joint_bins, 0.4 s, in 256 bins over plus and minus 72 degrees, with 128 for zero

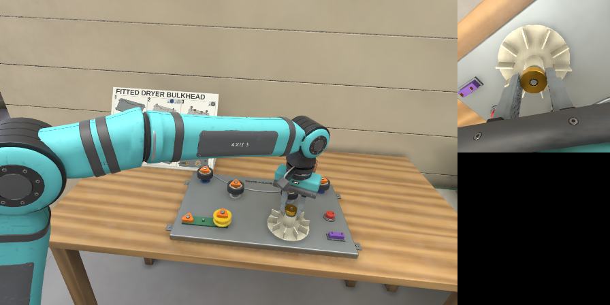R joints 40 13 86 0 80 -40, 625 -469 89, 0 0 -100, 0 100 0, 33. Camera 29 -547 595, 78 36 -50, 44 -90 4

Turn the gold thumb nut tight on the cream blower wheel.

128 128 128 129 128 210 53
